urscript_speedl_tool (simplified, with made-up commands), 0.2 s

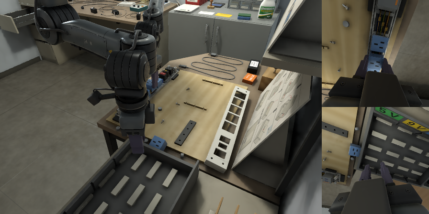R -68 407 364, 0 100 0, -1 0 -100, 31. L -58 471 744, 0 100 0, -86 0 51, 39. Base. Camera 531, -2 63 78, 100 3 0

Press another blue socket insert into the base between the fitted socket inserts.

right: speedl(in_tool([0.000, 0.000, 0.000, 0.00, 0.00, 0.00]), a=5)
right: rq_move(171)
left: speedl(in_tool([0.002, 0.001, 0.002, 0.00, 0.00, 0.00]), a=5)
left: rq_move(175)
set_base([0.000, 0.000, 0.00])
